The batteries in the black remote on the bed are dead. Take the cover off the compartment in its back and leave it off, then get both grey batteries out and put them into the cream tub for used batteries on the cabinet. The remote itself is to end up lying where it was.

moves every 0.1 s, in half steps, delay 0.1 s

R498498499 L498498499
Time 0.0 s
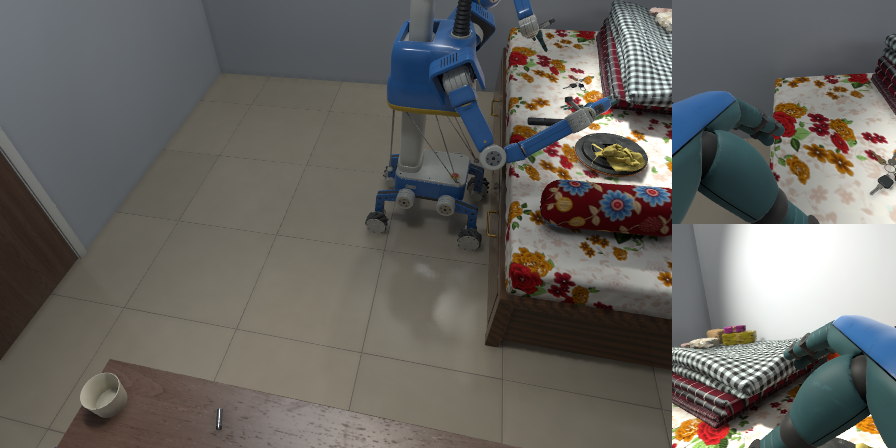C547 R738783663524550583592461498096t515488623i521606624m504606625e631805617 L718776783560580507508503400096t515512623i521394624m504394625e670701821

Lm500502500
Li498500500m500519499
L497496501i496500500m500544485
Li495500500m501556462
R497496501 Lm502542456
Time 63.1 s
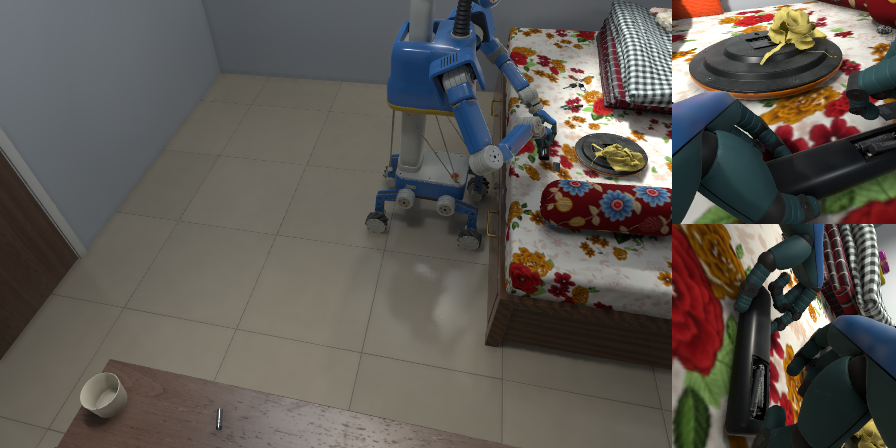C547 R709846675530594485571488569022t517524606i516578612m506544573e621799605 L718853701484580442404500527026t517483624i515427625m506455563e676800813

R500496500510536507500t501508500i501492497
R499498502510536507500i501488500
R497498501511536505500t499493499i500499499m500500499e495528529
R498496499511536505500t500494500i501496500m500499500
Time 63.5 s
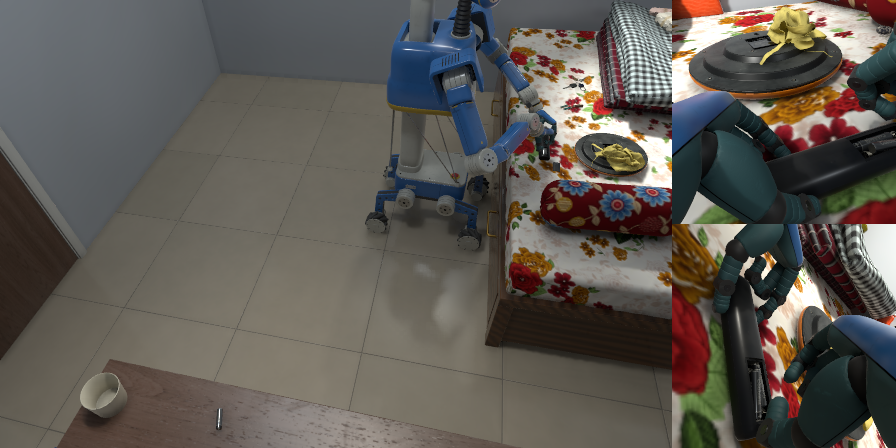C547 R709846675520597486589488545008t518532606i517565608m506544574e618807612 L718854701484580442404500527026t518483624i515427625m506455563e676800813

R498496499510536507500t500498500i501496500m500500501
R498496499510536507500i500495500m500500501
R498498499510536507500t500504500i500496500
R498498499510536507500t500501500i500499500
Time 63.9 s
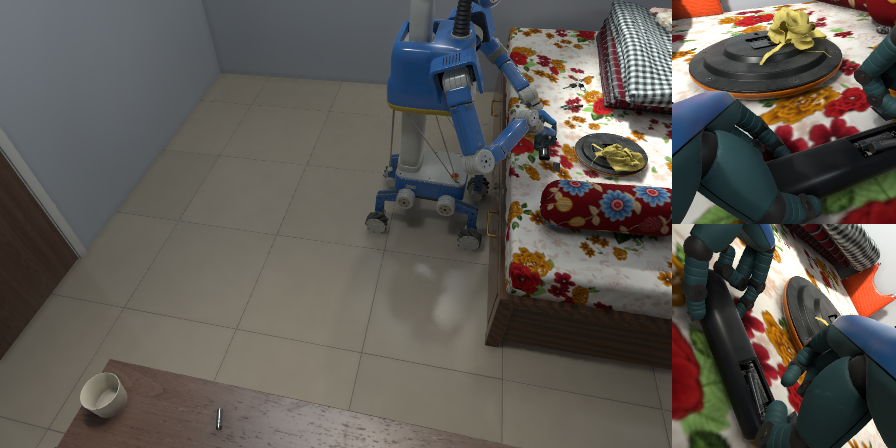C547 R708846675512599489598491519008t518530606i518562608m506543575e618813619 L718853701484580442404500527026t518483624i515427625m506455563e676800813

R499496497510534507500t500502499i500497499m500500498
R497498496510534507500t500502500i500499500m500500499
R499498497511536505500t500501499i500498499 Lt503473493
R498498499511536505500t500501500i500501500m500500501
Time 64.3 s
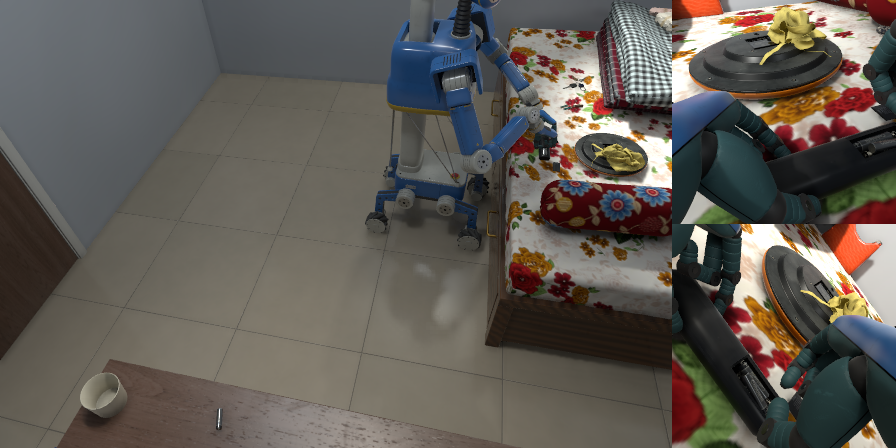C547 R708846674505600494600495497005t517532606i518560608m506543573e618816624 L718854701484580442404500527026t518483624i515427625m506455563e676800813

R498496499508534506500
R496496498506528505500t500501501
R498498499505522503500
R499498497504512502500
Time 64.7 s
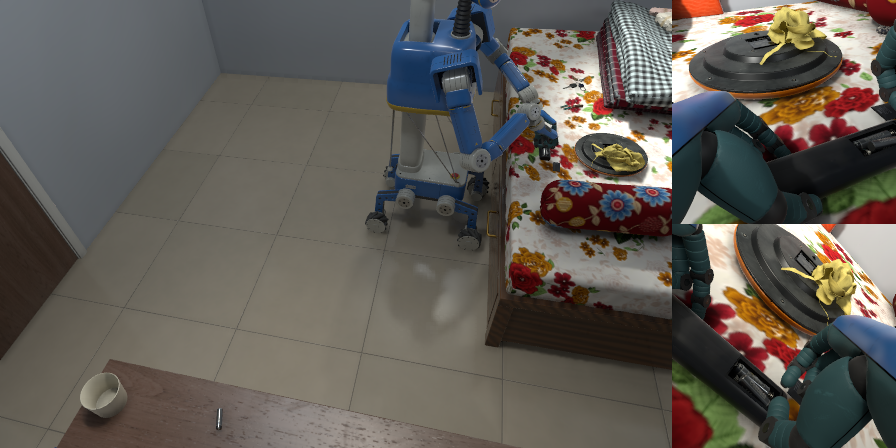C547 R707846674500600499597499475005t517533606i518561608m506543574e619820631 L718854701484580442404500527026t519483624i515427625m506455563e676800813

hold
hold
hold
R506508519498494495500
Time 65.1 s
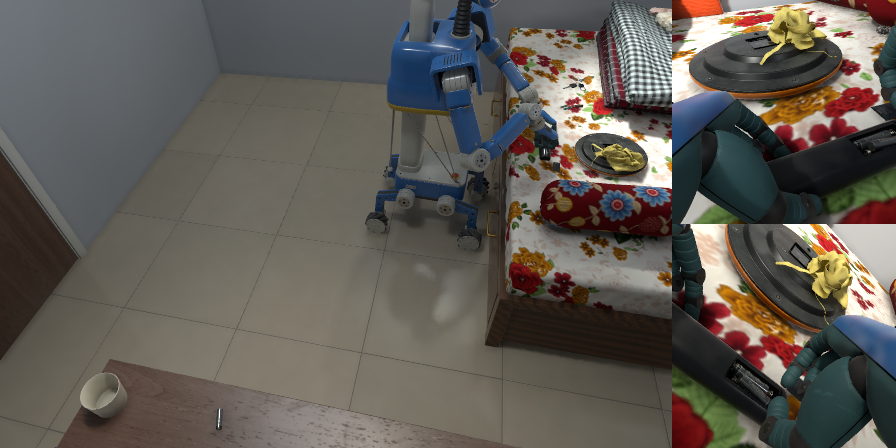C547 R707846674500600500596500471005t517533607i518561608m506543574e619820633 L718854701484580442404500527026t519483624i515427625m506455563e676800813

R515520532496488489500
R514524530
R506522514498496495500
R500512504
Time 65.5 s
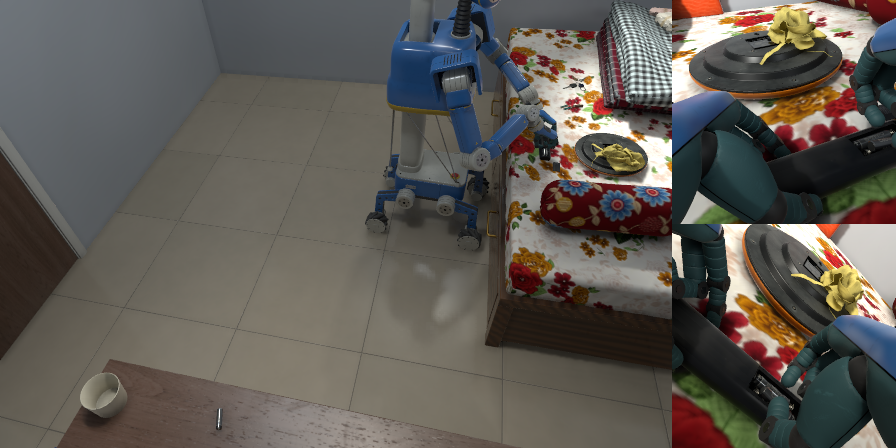C547 R710850679504600499597495477005t517533607i518561608m506543574e619821634 L718854701484580442404500527026t519483624i515427625m506455563e676800813

hold
R498498499
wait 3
R501500498
R502504496
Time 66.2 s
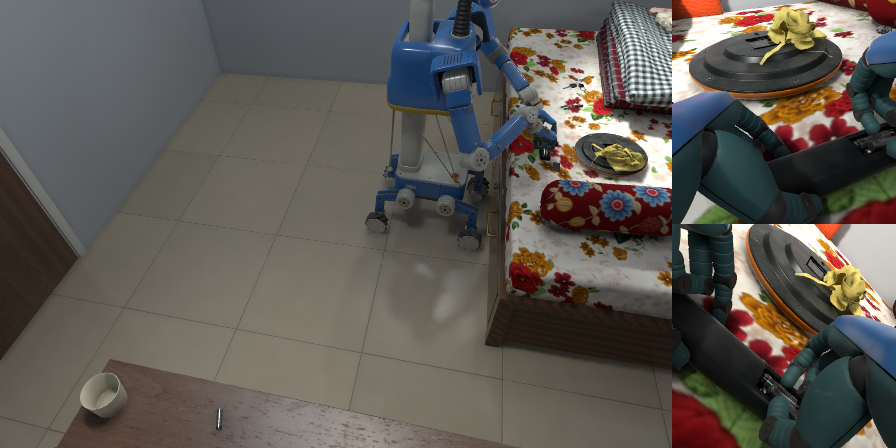C547 R710852679505600498597494477005t517533607i518561608m506543574e618821635 L718854701484580442404500527026t519483624i515427625m506455563e676800813

R499508497
R498508499
R498506499
R498502499
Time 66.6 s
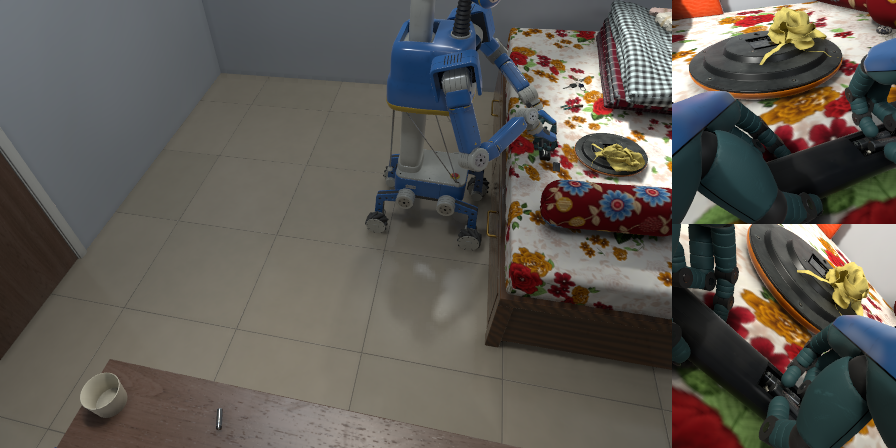C547 R710853679505600498597494477004t517533606i518561608m506543574e618821635 L718853701484580442404500527026t519483624i515427625m506455563e676800813

hold
hold
Rt500504500i500495500
hold
hold
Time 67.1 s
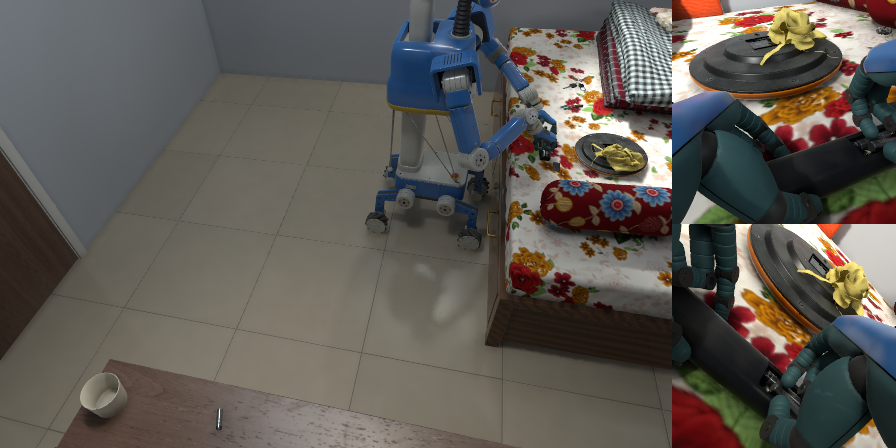C547 R710853679505600499597494477000t517536606i518558608m506543574e618821635 L718853701484580442404500527026t519483624i515427625m506455563e676800813

Ri500495500
Rt500499501i500500499
Rt500499500i500498499
Rt501501499i501497498m500500497
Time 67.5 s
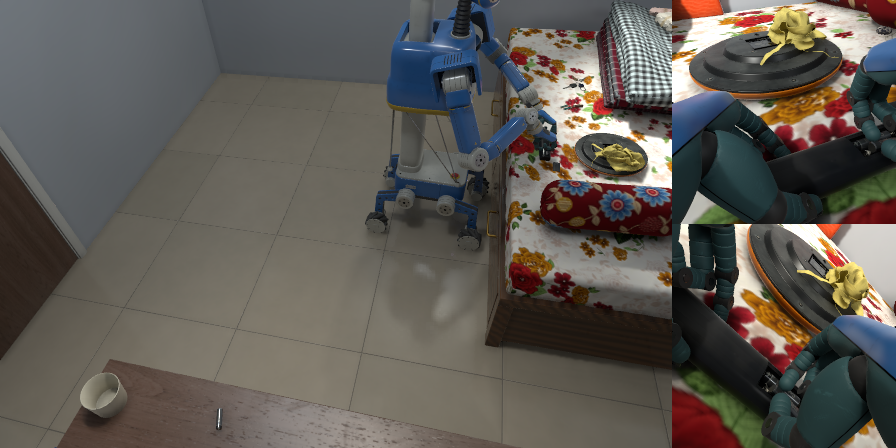C547 R710853679506600499597494477000t517536606i518557608m506543574e618821635 L718854701484580442404500527026t519483624i515427625m506455563e676800813

hold
Ri501496498m500500497
Rt500502499i500496499m500500497
Rm500500497
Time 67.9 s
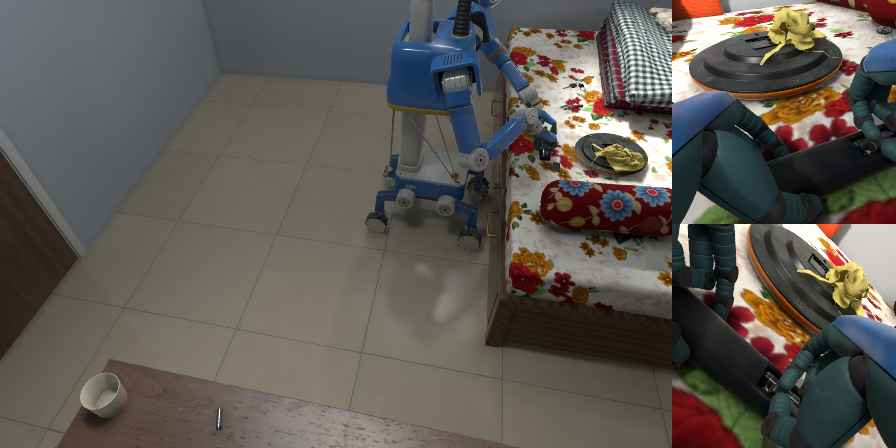C547 R710853679506600498597494477000t518536605i519557608m506543571e618821635 L718853701484580442404500527026t519483624i515427625m506455563e676800813

Rm500500497
hold
hold
R497498501t501504499i501495498m500501498
R498496504t500505498i501494497m500500497
